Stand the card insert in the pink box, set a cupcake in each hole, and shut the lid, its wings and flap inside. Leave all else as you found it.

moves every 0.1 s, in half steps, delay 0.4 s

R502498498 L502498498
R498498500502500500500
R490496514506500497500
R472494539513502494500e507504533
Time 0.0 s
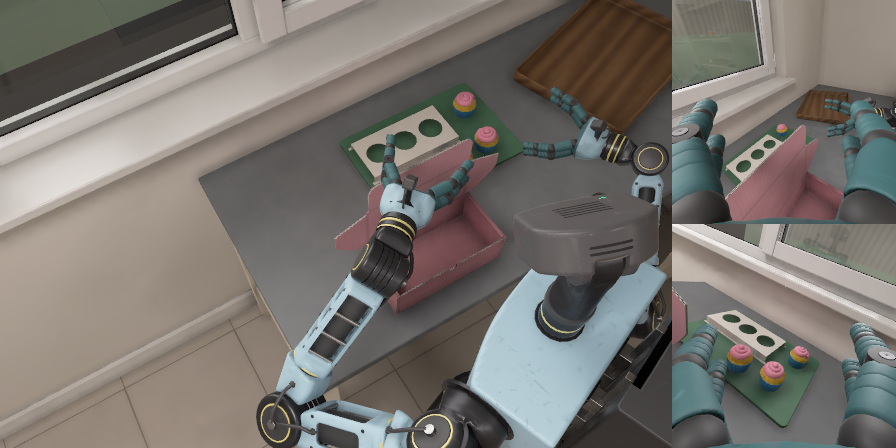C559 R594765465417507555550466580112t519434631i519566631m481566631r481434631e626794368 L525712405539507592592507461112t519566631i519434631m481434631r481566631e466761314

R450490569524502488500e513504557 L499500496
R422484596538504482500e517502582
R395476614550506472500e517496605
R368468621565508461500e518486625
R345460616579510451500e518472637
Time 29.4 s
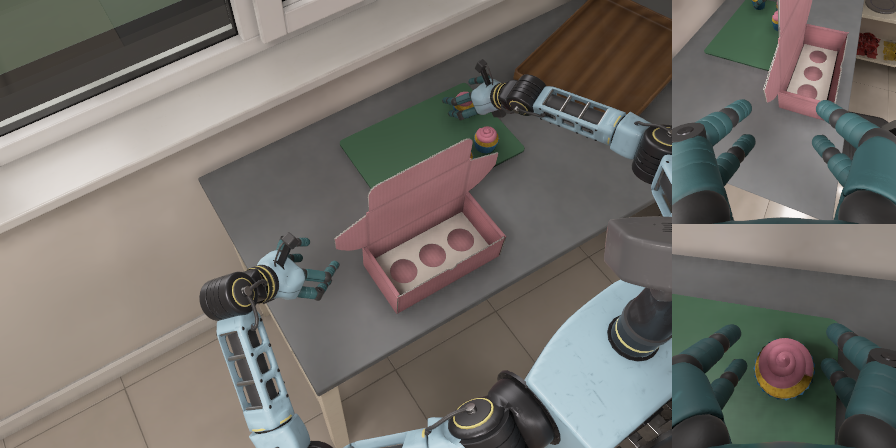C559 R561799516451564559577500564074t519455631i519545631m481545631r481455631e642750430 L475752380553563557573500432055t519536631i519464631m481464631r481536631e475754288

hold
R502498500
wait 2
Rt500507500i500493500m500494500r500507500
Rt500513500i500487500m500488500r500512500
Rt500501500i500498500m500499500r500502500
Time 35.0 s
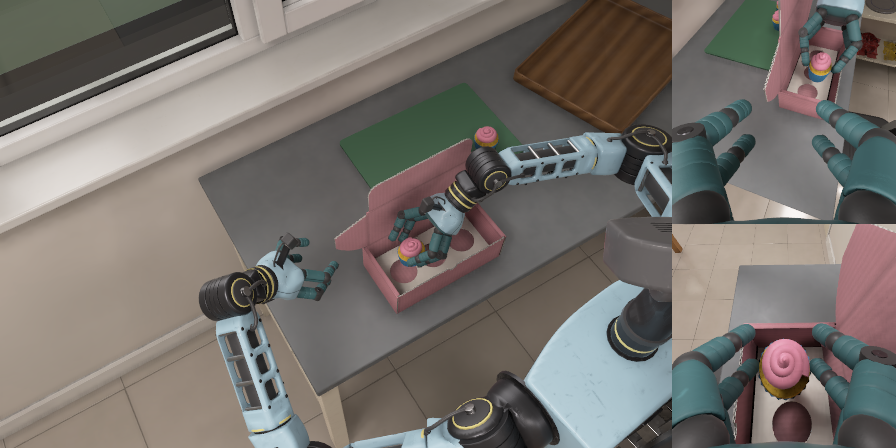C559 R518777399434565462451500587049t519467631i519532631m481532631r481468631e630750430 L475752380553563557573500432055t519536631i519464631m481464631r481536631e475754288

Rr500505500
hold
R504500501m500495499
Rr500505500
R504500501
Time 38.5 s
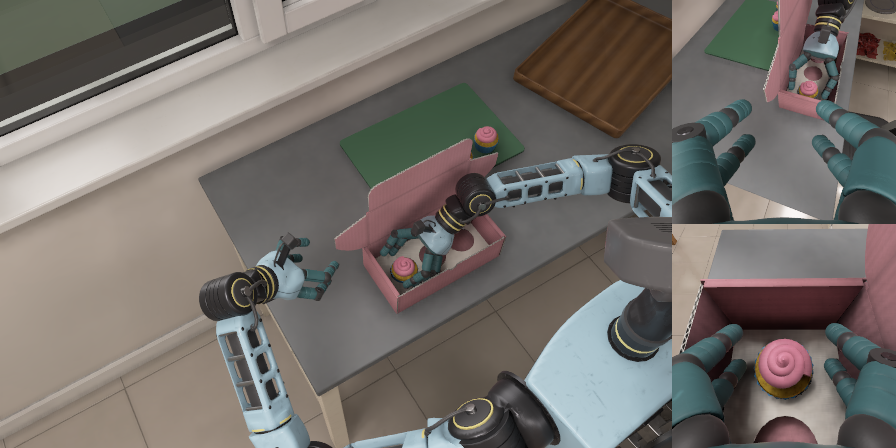C559 R517799400434565462451500587071t519456631i519544631m481547631r481455631e630759427 L475752380553563557573500432055t519536631i519464631m481464631r481536631e475754288

R569414515500514500500
R595428523500518500500
R612444530500520498500
R621456535500520498500e630456487
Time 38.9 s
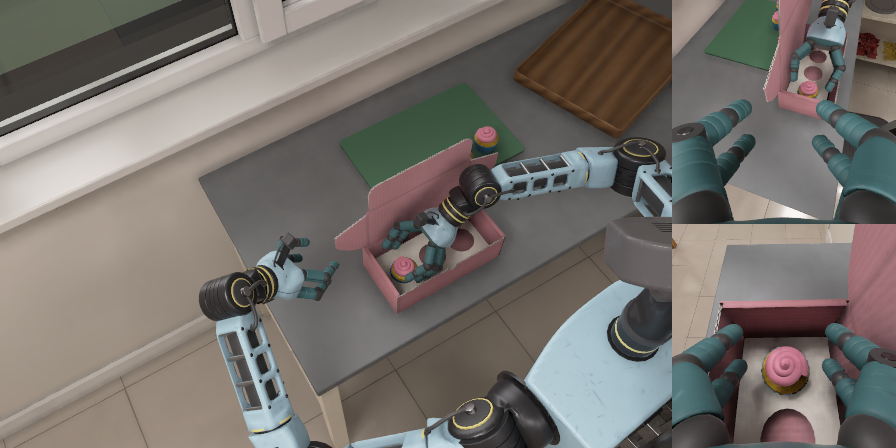C559 R519788401432565465454500589071t519456631i519544631m481545631r481456631e633754429 L475752380553562557573500432055t519536631i519464631m481464631r481536631e475754288

R624464539500518498500
R625472545500518498500
R623476549500518498500
R621482557500518498500
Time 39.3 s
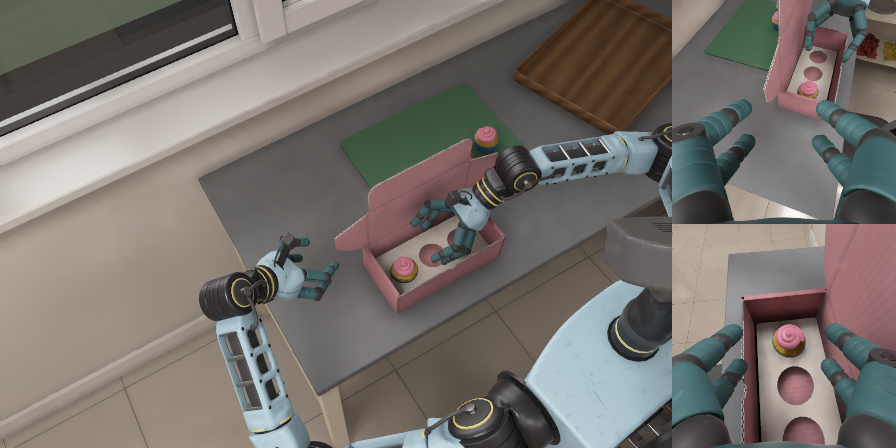C559 R537777406429565473464500593072t519456631i519544631m481544631r481456631e652747429 L475752380553562557573500432055t519536631i519464631m481464631r481536631e475754288

R618486564500518498500
R611492573500518498500
R603498585500518498500
R590504595500520498500
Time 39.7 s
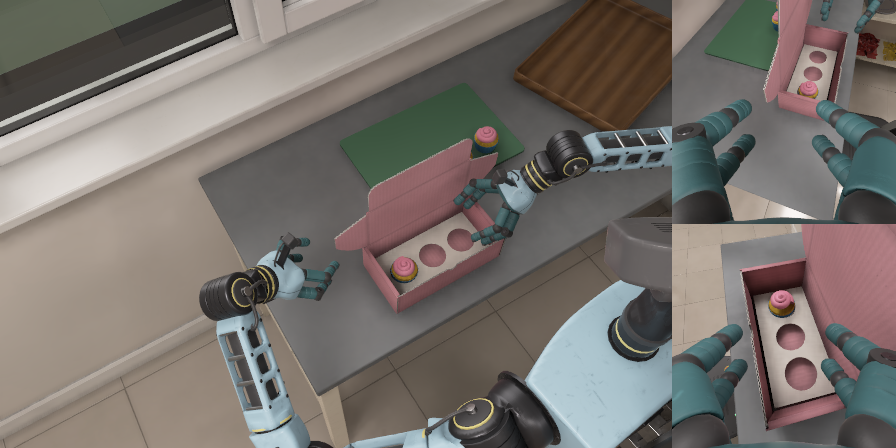C559 R560772416426565483477500597072t519456631i519544631m481544631r481456631e675739421 L475752380553562557573500432055t519536631i519464631m481464631r481536631e475754288

R576510607500518498500
R559516616500516498500
R542524623500514498500
R524528626500514498500
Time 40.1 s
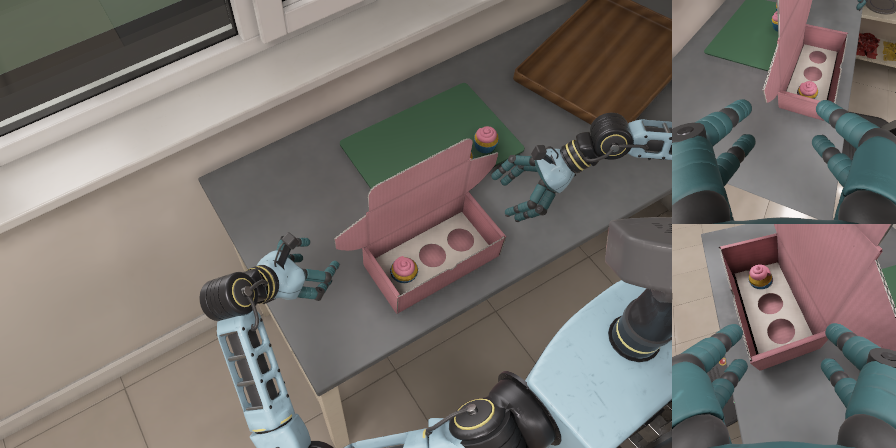C559 R575771429425566490486500599072t519456631i519544631m481544631r481456631e689732409 L475752380553563557573500432055t519536631i519464631m481464631r481536631e475754288

R508532626502512498500
R494536625502510498500
R484538624502508498500e432538558
R475540622
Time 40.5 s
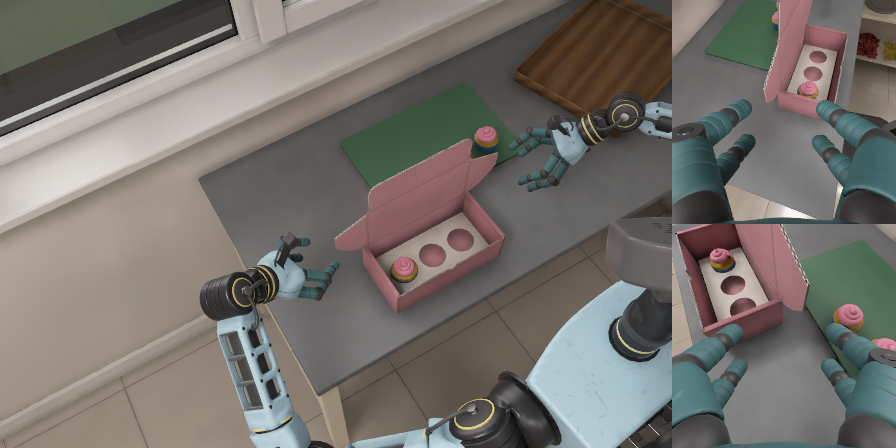C559 R583775450425566496495501600072t519456631i519544631m481544631r481456631e688732410 L475752380553563557573500432055t519536631i519464631m481464631r481536631e475754288

R468540615504506499500
R467538597
R473532571
R481520544
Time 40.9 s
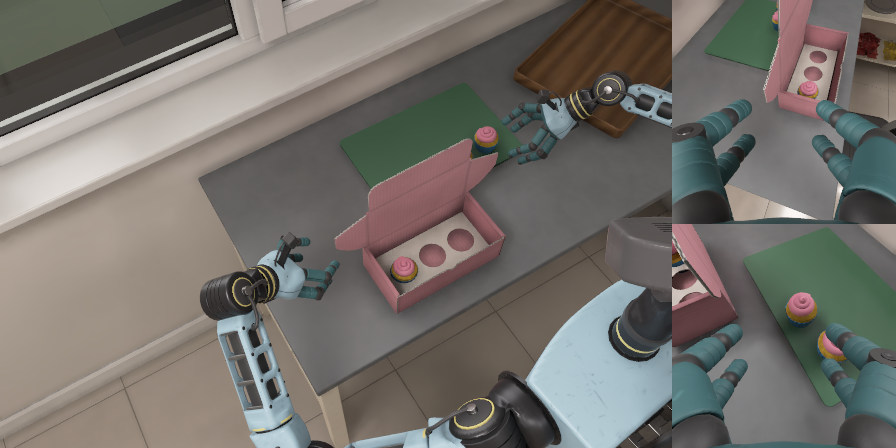C559 R581781472425567498499501600072t519456631i519544631m481544631r481456631e677739419 L475752381553563557573500432055t519536631i519464631m481464631r481536631e475754288

R491510520
hold
R500500500
hold
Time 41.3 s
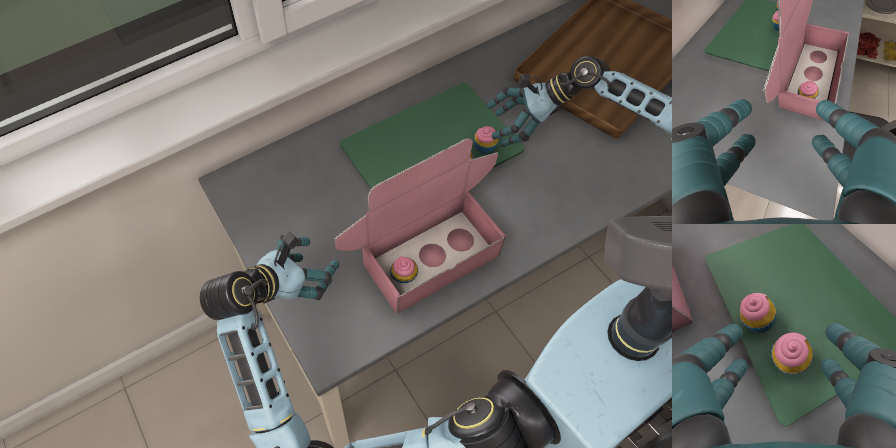C559 R576787486425567500500501600072t519456631i519544631m481544631r481456631e665744426 L475752381553563557573500432055t519536631i519464631m481464631r481536631e475754288

hold
hold
hold
R500498498
hold
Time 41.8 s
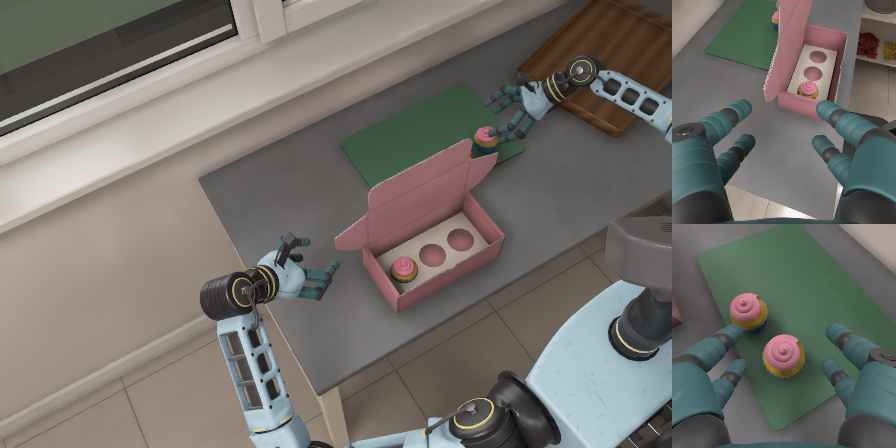C559 R576787487426567501501500600072t519456631i519544631m481544631r481456631e664744426 L475752380553563557573500432055t519536631i519464631m481464631r481536631e475754288

hold
R495506497
R491516497
R485532496
R481544497498500498500
R479548497
R479542497
R485530496
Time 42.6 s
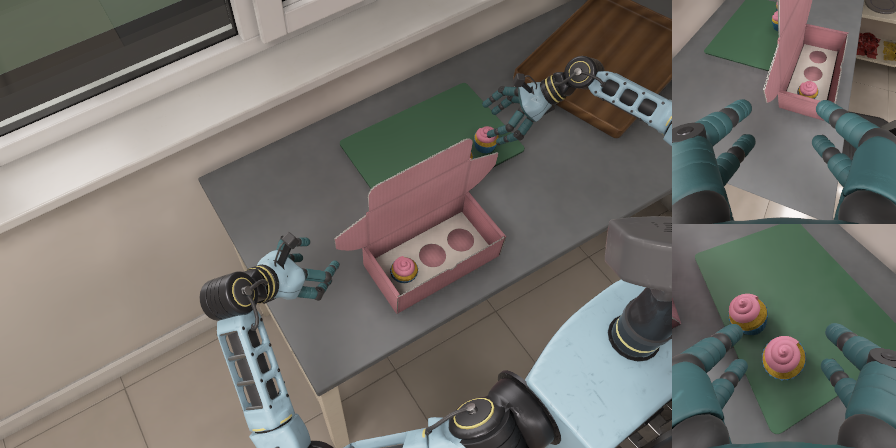C559 R575789487426567501501500600072t519456631i519544631m481544631r481456631e662746426 L475752380553563557573500432055t519536631i519464631m481464631r481536631e475754288

R491520497
hold
hold
hold
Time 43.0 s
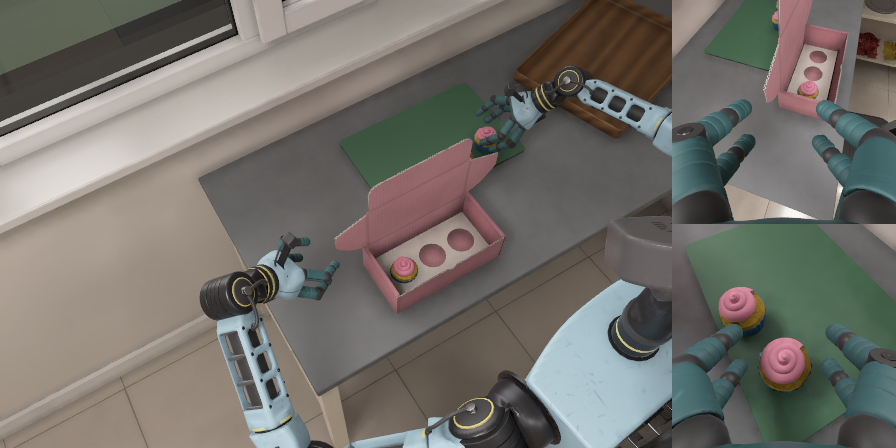C559 R571797487426567500501501600072t519456631i519544631m481544631r481456631e659749427 L475752381553563557573500432055t519536631i519464631m481464631r481536631e475754288

hold
Rt500511500i500488500m500488500r500512500
Rt500503500i500495500m500494500r500505500
Rt500503500r500504500
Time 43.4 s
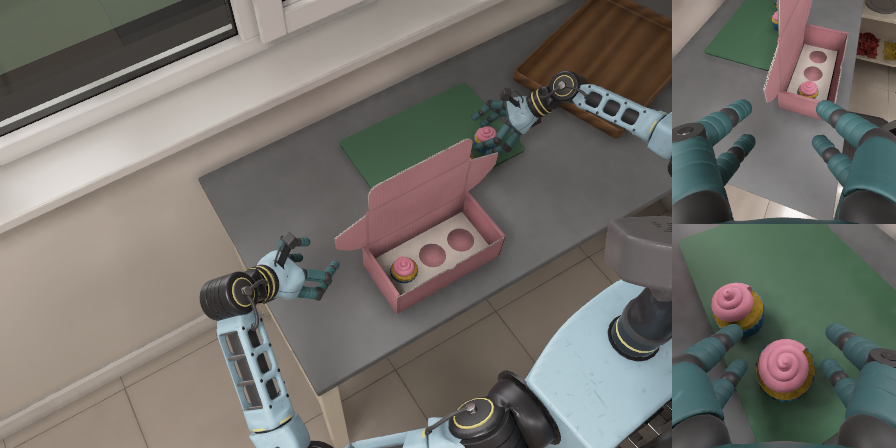C559 R570799487426567500501501600072t519456631i519544631m481544631r481456631e658749427 L475752380553563557573500432055t519536631i519464631m481464631r481536631e475754288

Rt500505500i500495500m500495500r500505500
Rt500505500i500495500
Rt500505500i500495500r500505500
Ri500496500m500495500r500505500
Rt500505499i500491499m500488499r500511499
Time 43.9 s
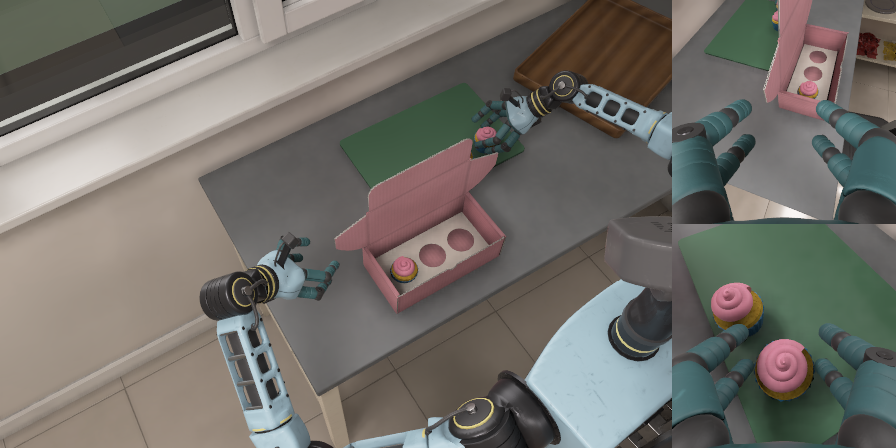C559 R570799487426567500501501600059t519462631i519538631m481537631r481463631e658749427 L475752380553563557573500432055t519536631i519464631m481464631r481536631e475754288

Rt500509498i500485497m500482497r500518497
Rt500499500i500501500m500497500r500503500
hold
Rt500495501m500497500r500503500
hold
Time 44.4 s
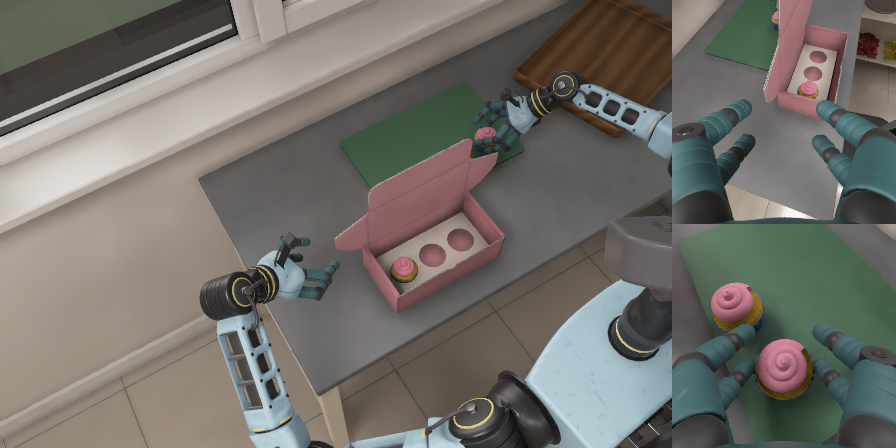C559 R570799487426567500501501600044t519469631i519529631m481535631r481465631e658749427 L475752380553563557573500432055t519536631i519464631m481464631r481536631e475754288

Rm500496500r500504499
R501494496m500495500r500505499
R501486496
R506468485500496502500
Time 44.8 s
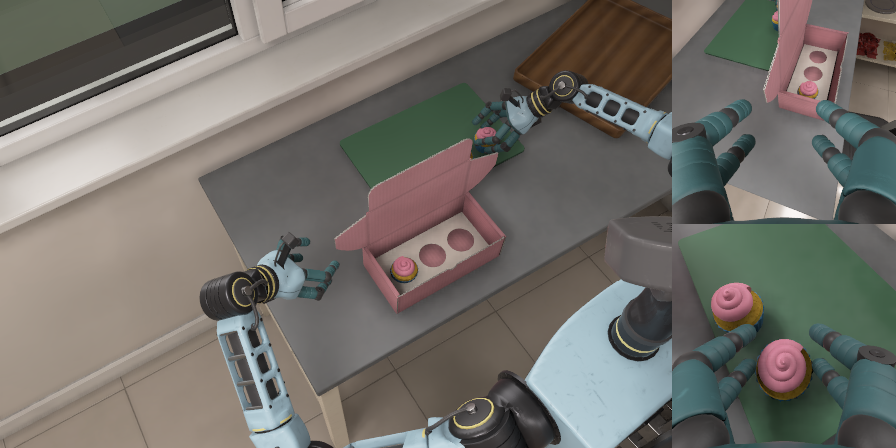C559 R570799487426567500501501600048t519468631i519532631m481535631r481465631e658749427 L475752380553563557573500432055t519536631i519464631m481464631r481536631e475754288

R511448470500492502500m500494499r500505499
R522432446500486500500
R532426422500484500500m500494499r500506500
R539430403500484500500m500494499
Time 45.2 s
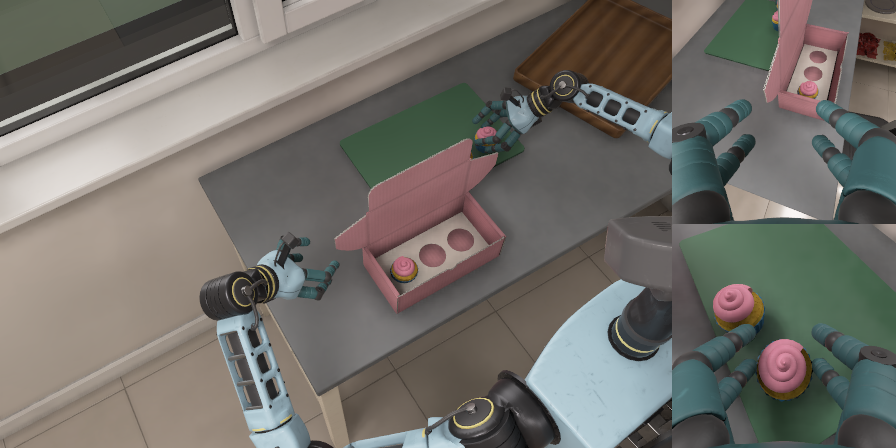C559 R570796485426567500500501600048t519468631i519532631m481535632r481466631e659748427 L475752381553563557573500432055t519536631i519464631m481464631r481536631e475754288

R543438390500484500500m500494499
R542450382500486500500
R535458377498486500500m500494499r500506499
R522466375498486500500m500494499r500507499
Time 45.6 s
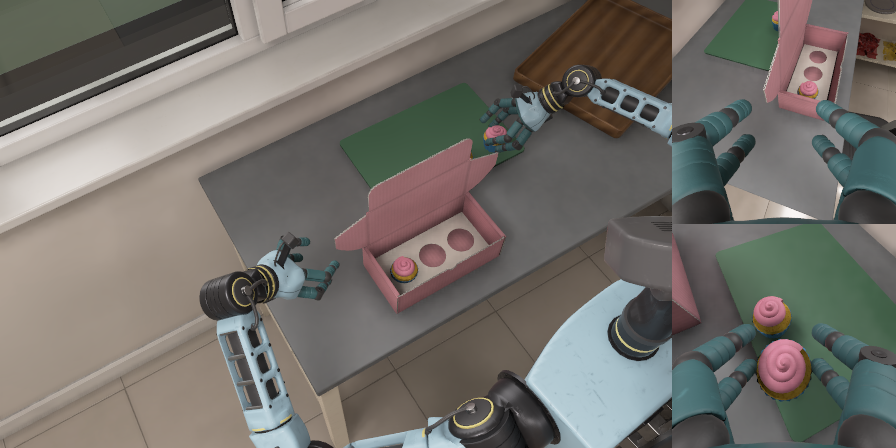C559 R575785475426567495493500600048t519468631i519532631m481534631r481466631e670743423 L475752380553563557573500432055t519536631i519464631m481464631r481536631e475754288

R508474371498486500500
R487482372498484500500m500494499
R468488376498484500500
R445494383498482500500
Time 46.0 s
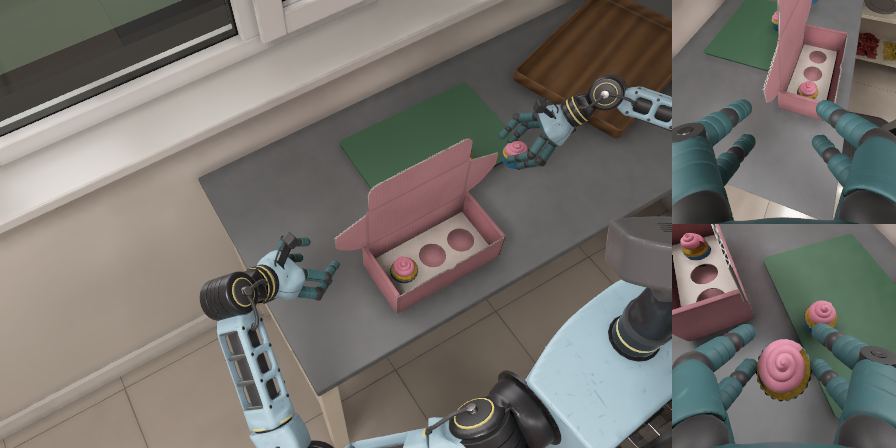C559 R581778454427567490486499599048t519468631i519532631m481533631r481466631e683736414 L475752380553563557573500432055t519536631i519464631m481464631r481536631e475754288

R426498394498480500500m500494499r500507499
R408502407498480502500e442536552
R398504419498480502500e419540562
R388504431500478502500e399542567
